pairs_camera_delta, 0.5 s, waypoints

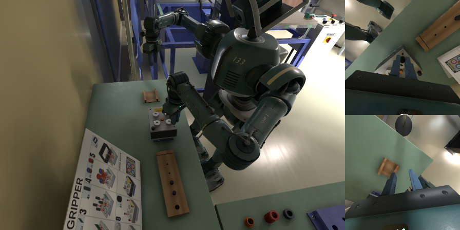R -112 -307 1024, -3 69 73, 56 -59 58, 34. L 10 24 768, -5 67 74, -68 52 -52, 13. Base. Camera 728, 4 -68 -73

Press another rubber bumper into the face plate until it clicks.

R: position x=+1 y=+1 z=+0 rotation rx=+0.1 ry=+0.1 rz=+0.1 | L: position x=+0 y=+6 z=+5 grip=-12 | base forward=+0 left=+0 turn_left=+0.0
